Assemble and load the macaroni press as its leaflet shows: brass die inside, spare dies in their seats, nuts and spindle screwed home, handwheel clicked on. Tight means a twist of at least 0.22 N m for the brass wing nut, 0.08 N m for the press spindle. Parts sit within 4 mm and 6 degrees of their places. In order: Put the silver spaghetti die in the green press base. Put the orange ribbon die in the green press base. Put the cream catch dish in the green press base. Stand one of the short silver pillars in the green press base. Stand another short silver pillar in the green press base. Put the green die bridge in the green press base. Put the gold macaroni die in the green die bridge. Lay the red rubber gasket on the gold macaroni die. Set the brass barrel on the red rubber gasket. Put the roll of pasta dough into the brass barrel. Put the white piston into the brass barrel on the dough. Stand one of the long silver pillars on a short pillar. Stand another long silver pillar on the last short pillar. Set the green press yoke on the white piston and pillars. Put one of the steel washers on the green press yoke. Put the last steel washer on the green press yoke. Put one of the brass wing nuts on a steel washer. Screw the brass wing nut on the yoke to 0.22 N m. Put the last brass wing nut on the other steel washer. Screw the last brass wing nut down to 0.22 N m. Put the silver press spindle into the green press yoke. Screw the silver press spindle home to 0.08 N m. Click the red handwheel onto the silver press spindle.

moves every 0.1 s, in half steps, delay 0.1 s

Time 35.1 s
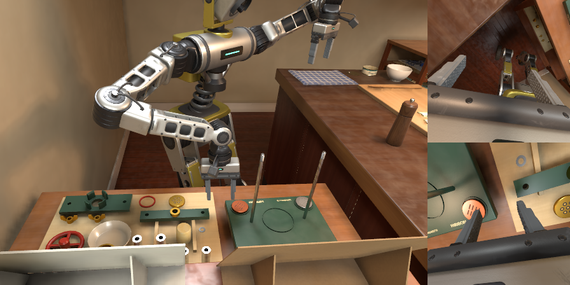C532 R511657419509599487400509502062e438580416 L602577520500600500430500429110e612544589

R405476487504518490500
R405478483502518490460
R404482481502520488482e416454594
R402486481502522488495e428460600
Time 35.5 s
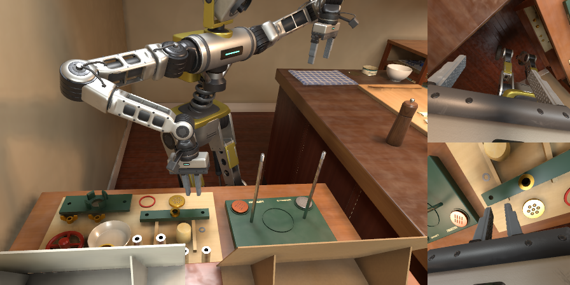C532 R490652416516598487403518516020e415570432 L602577521500600500430500428110e612544589

R404488479500520488500
R402494477500520488500
R402500477500520488500
R402506477500520488500
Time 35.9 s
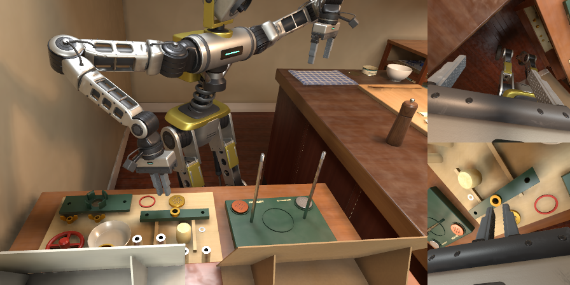C532 R468649412523596485409527531015e402561453 L602577521500600500430500428110e612544589

R404516477500518490500e483492556
R407526475500516490500e488510541
R409532472498518490500e489524533
R409534472496520489500
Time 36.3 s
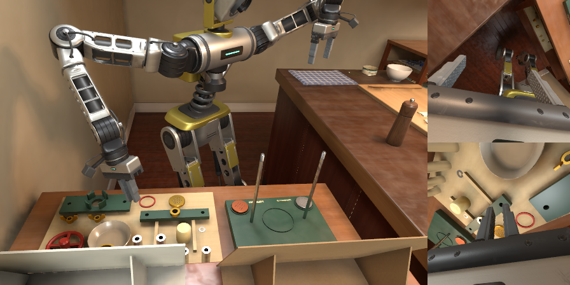C532 R447653406529594481417535543015e399558465 L602577521500600500430500428110e612544589

R415536473496520487500
R423538476496518489500
R440532481497514493500
R457520487499508496500
